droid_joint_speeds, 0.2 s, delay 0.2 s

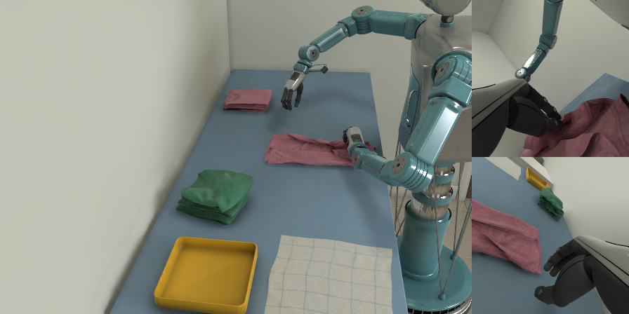R joints 93 46 -108 87 107 -32 -26, 555 -185 121, 3 6 -100, 57 82 6, 30, tips 15 24 124, 21 69 125, 4 69 125. L joints 34 41 -82 105 21 16 13, 327 -28 53, 21 -73 -65, -18 62 -76, 0, tips 15 -40 125, 22 -51 126, 3 -48 125. Torso joints 327. Base. Camera 429 1620 966, 17 -84 -52, -98 -18 -4

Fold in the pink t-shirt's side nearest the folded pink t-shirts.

[-0.55, -0.03, 0.44, -0.14, 0.37, 0.19, -0.78, 0.69, 0.000, 0.000, 0.000, 0.000, 0.000, 0.000, 0.000, 0.000, 0.000, 0.00, 0.00, 0.00, 0.00, 0.00, 0.00, 0.00, 1.00, 0.000, 0.000, 0.000, 0.000, 0.000, 0.000, 0.000, 0.000, 0.000, 0.000, 0.000, 0.000, 0.00]
